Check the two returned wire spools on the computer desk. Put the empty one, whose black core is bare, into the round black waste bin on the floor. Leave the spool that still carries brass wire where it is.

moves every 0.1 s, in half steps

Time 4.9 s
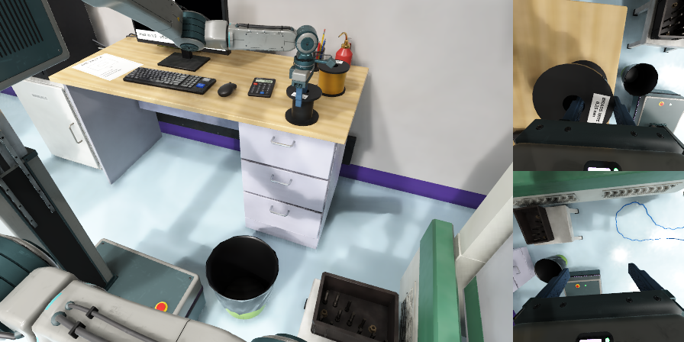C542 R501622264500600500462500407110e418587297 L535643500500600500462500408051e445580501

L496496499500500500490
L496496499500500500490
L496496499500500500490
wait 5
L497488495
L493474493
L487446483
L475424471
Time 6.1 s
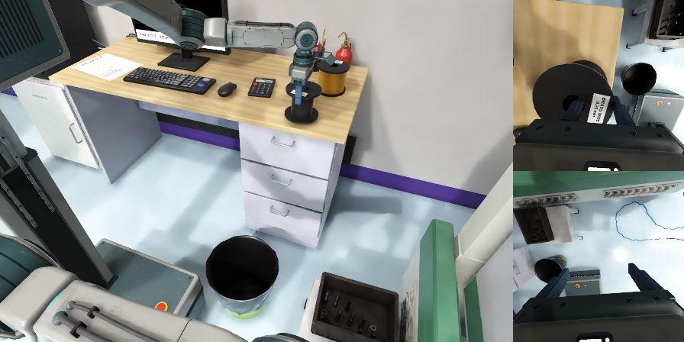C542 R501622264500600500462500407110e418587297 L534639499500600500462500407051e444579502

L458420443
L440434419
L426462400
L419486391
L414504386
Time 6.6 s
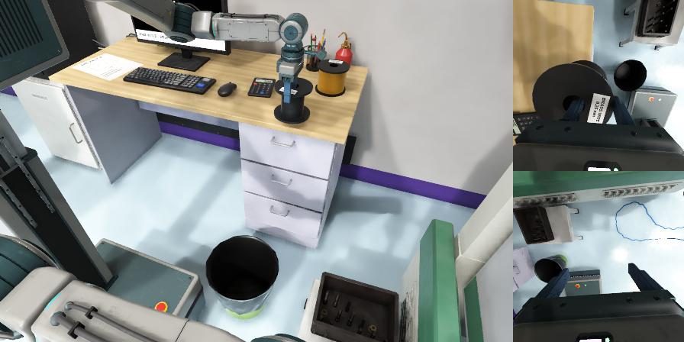C542 R500622264500600500462500407110e418587297 L522630481500600501462501408051e436577509

L415512384498500500500
L416520386
L416526388
L419536391
L421546393
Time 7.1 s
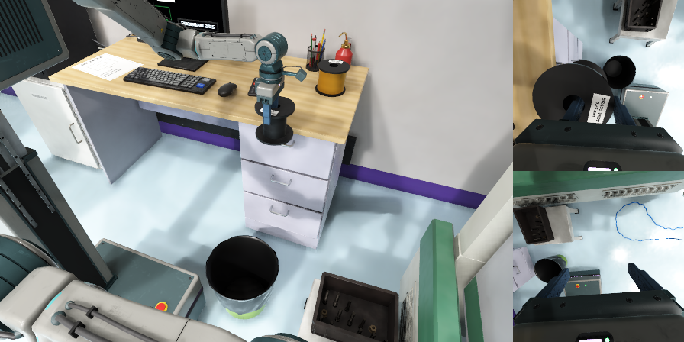C542 R501622264500600500462500407110e419587297 L505636458500600500462500408051e427588503

L422556395
L426562398
L426564400
L428566400
L428566400
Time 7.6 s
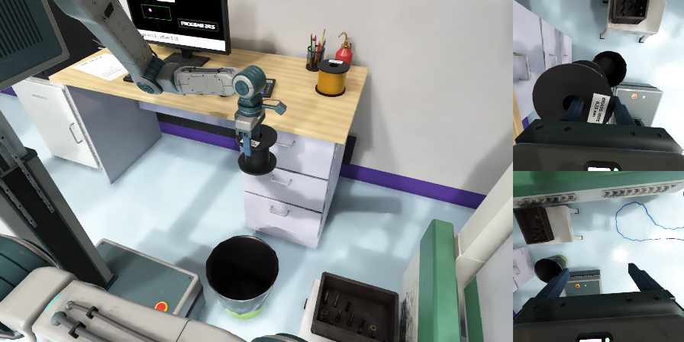C542 R501622264500600500462500407110e419587297 L490650437500600500462500408051e413607483

L426566400
L427566402
L429564405
L440552421
L455538440
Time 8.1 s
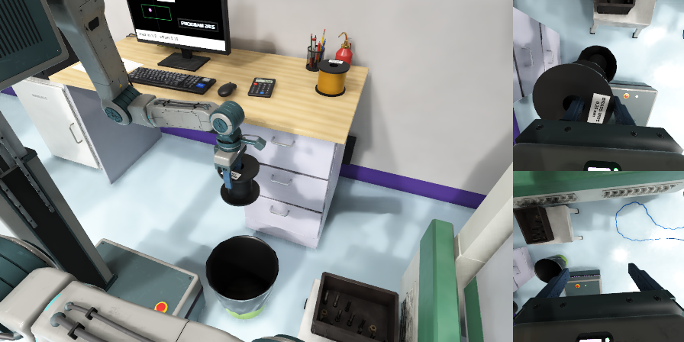C542 R500622264500600500462500407110e419587297 L477663418500600500462500408051e396618458

L474520466
hold
hold
hold
hold
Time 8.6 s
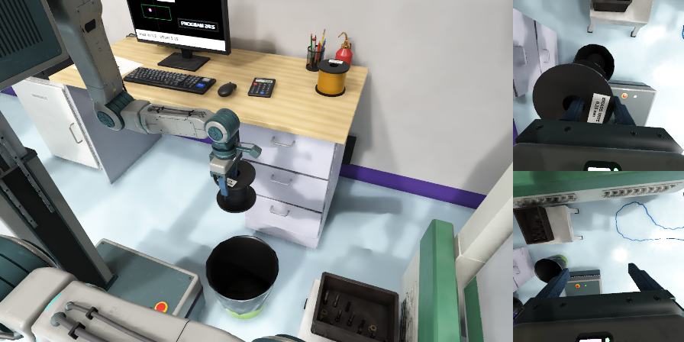C542 R501622264500600500462500407110e419587297 L475665415500600500462500408051e392619452

L498496500
R498498500 L498498500
R498504502e502504498 L498502500e503506496
R498512502e502512498 L498510500e503514496
R498522502e502522498 L498520500e502526498
R498530500e502532498 L498530500e502534498
R498538500e502540498 L498538500e502542498
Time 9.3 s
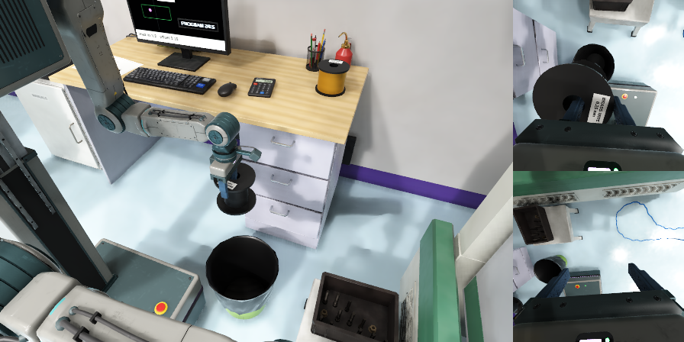C542 R500626264500600500462500407110e419591297 L475669415500600500462500408051e392622452

R498546500e502546498 L498546502e502548498
R498554500e500550500 L498554502e502552498
R498562500e500554500 L498560502e501554496
R498560502e500554500 L500560500e503556496
R498558502e500554500 L500558500e503556496
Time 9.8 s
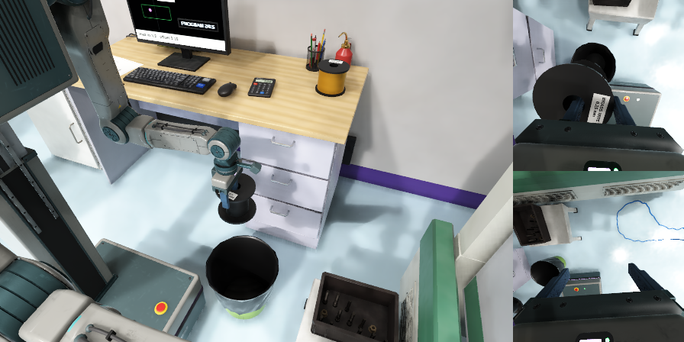C542 R501638264500600500462500407110e418601297 L474681415500600500462500408051e392633452

R498552502e502554500 L500552500e503556496
R498552500e502554498 L498550500e502556498
R498552500e502554498 L498550500e502556498
R498552500e502554498 L498552500e502556498
R498552500e502554498 L498552500e502556498
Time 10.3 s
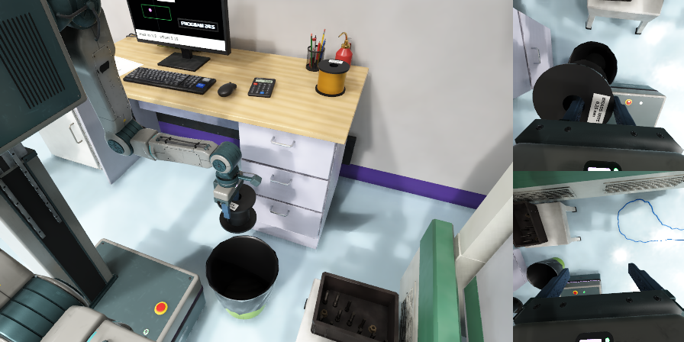C542 R501649264500600500462500407110e418613298 L474693415500600500462500408051e392644452

R498554500e500554498 L498554500e502556498
R498552502e500554498 L500552502e502556498
R498554502e500554500 L500552502e502556498
R498552502e502554500 L500550502e502556498
R498554500e500554498 L498552500e503556496
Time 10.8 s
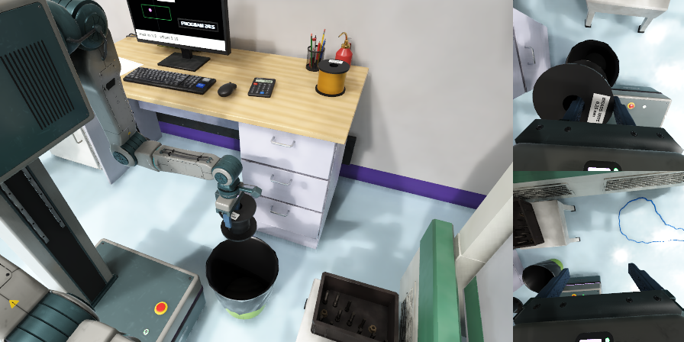C542 R501661264500600500462500407110e418625298 L475704415500600500462500408051e392656452

R498552500e502554498 L498552500e503556496
R498554500e500554498 L498554500e501556496
R498552500e502554498 L498552500e502556498
R498550500e502554498 L498550500e502556498
R498552500e502554498 L500550500e502556498
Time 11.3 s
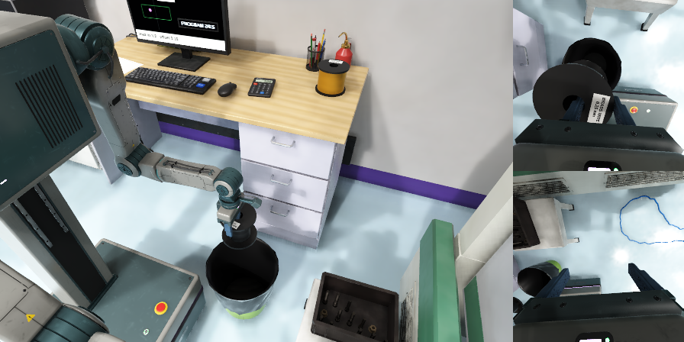C542 R500673264500600500462500407110e418636297 L474716415500600500462500408051e392668452

R498554502e500554500 L500552500e502556498
R498552502e500554500 L500552500e502554498
R498550502e502552500 L498548502e502554498
R498548500e502552498 L498548502e502554498
R498550500e502552498 L498550502e502554498
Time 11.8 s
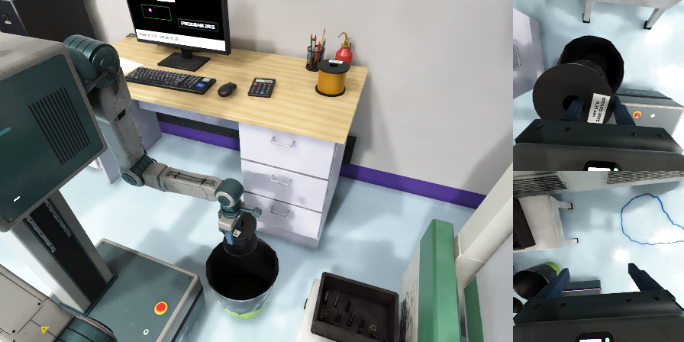C542 R500684264500600500462500407110e418648298 L474727415500600500462500408051e392679452

R498552500e502552498 L500552500e502554498
R498552500e502552498 L500550500e502554498
R498552500e502552500 L500550500e502554498
R498550500e502552498 L498548500e502554498
R498552502e502552500 L498552500e500554498
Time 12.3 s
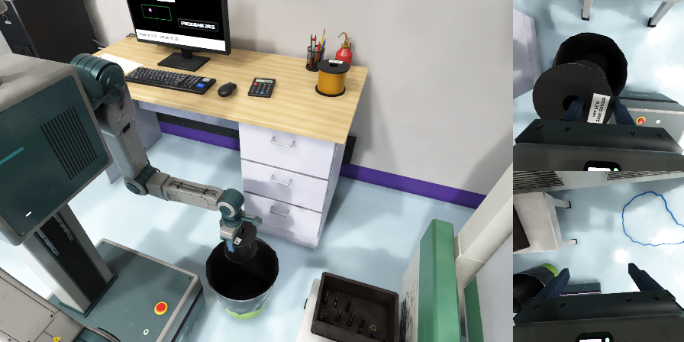C542 R500695264500600500462500407110e418659297 L474738415500600500462500408051e392690452

R498550502e502552500 L498550500e500554498
R500552502e502552500 L500552500e500554498
R500550500e502552498 L500550500e502554498
R500548500e502552498 L500548500e502554498
R498542500e502552498 L500542500e502554498
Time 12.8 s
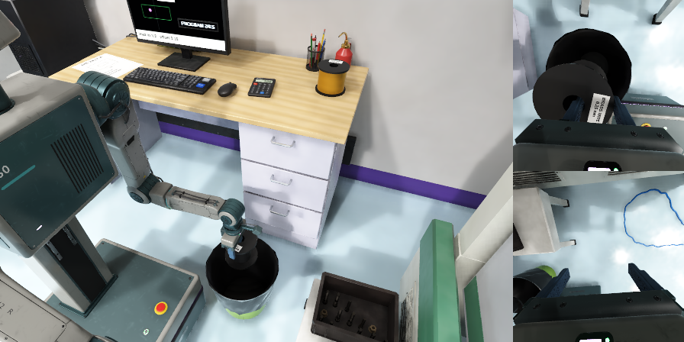C542 R500705264500600500462500407110e418670298 L474749415500600500462500408051e392701452

R498536500e502548498 L500534502e502552500
R498528500e502538498 L498526502e502542500
R498520500e502524498 L498518502e502528498
L498510500
hold
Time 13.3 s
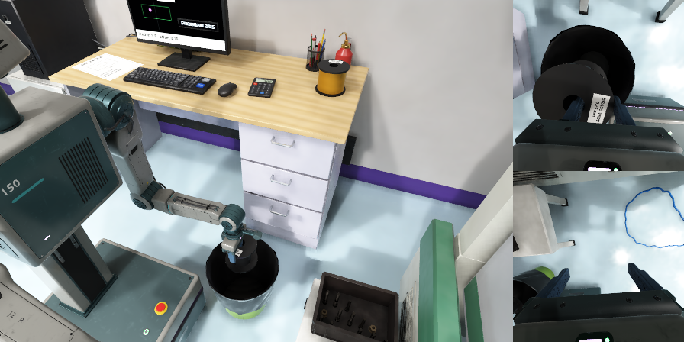C542 R500713264500600500462500407110e419678297 L474756415500600500462500408051e392709452

hold
hold
L500516500
L500538500
L500574500
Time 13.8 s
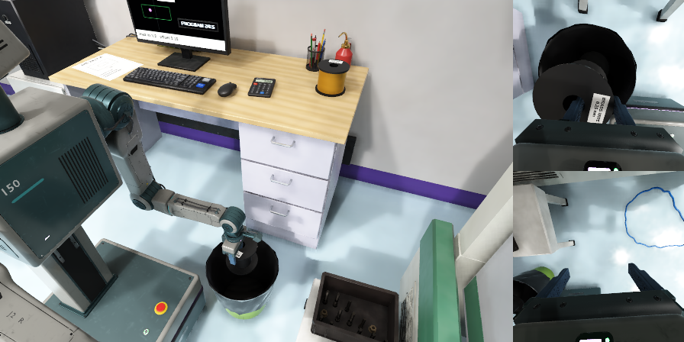C542 R500713264500600500462500407110e419678297 L475760415500600500462500408051e392709452

L500602500
L500620502
L500628502502500498500
L498630502
L498632500
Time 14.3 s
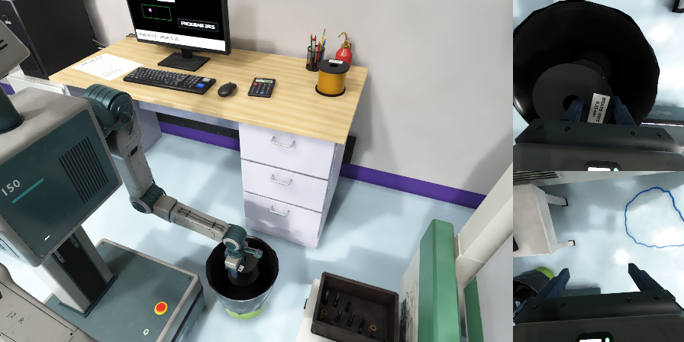C542 R500713264500600500462500407110e419678297 L475786415500600500462500408051e393710448

L498632500
L500630500
L498630502
L500628502
L500622502
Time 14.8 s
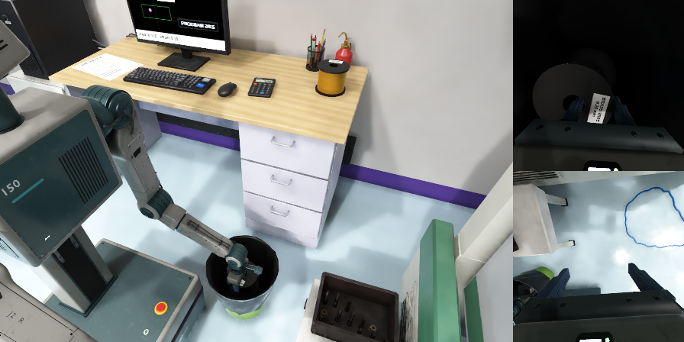C542 R500713264500600500462500407110e419678297 L475814415500600500462500408051e401710442

L500610500
L498588500
L498566500
L498544502
L500526500
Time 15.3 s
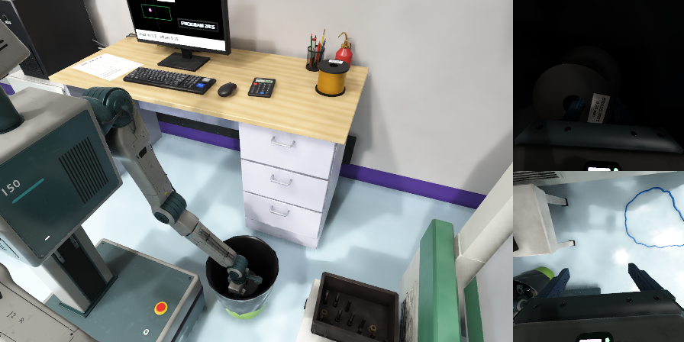C542 R500713264500600500462500407110e419678297 L474831415500600500462500408051e417708434

L500512500
hold
hold
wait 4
L502498502
hold
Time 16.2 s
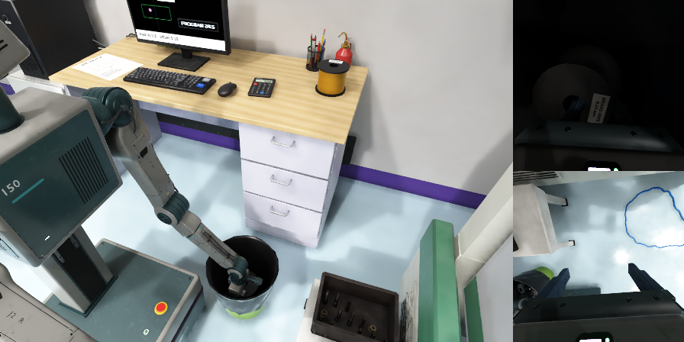C542 R500713264500600500462500407110e419678297 L474832415500600500462500408051e420707433

hold
hold
hold
L500500500500500500520
hold
hold
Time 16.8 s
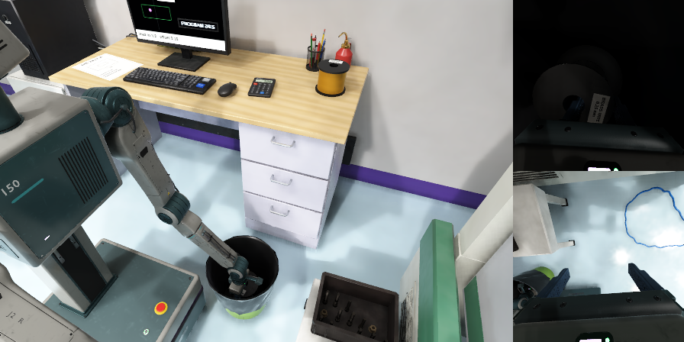C542 R500713264500600500462500407110e419678297 L475832415500600500462500408051e420707433

hold
hold
hold
L500492500
L500482500
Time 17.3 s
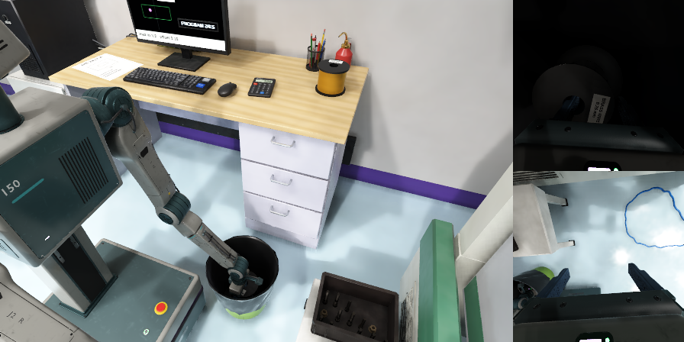C542 R500713264500600500462500407110e419678297 L475832415500600500462500408071e421707433

L500464500
L500438500
L500410500
L498384500
L498368500
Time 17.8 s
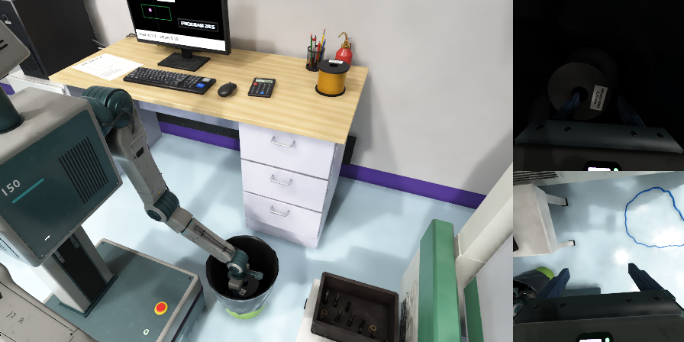C542 R500713264500600500462500407110e419678297 L475819415500600500462500408071e407710439

L498360500
L498358500500500500539
L498356500
L500356500
L500358502
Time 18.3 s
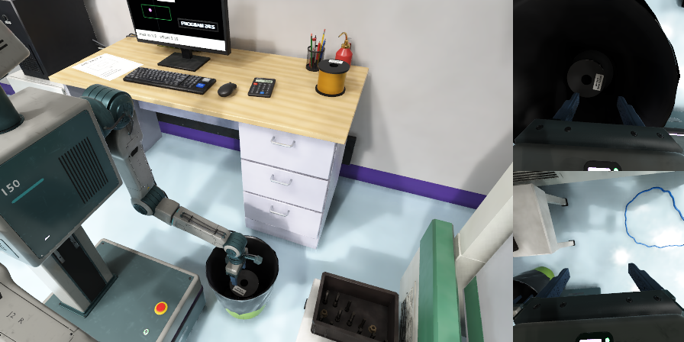C542 R500713264500600500462500407110e419678297 L475793415500600500462500408071e394710447

L498372502
L498398500
L498432500
L500462500
L500484500
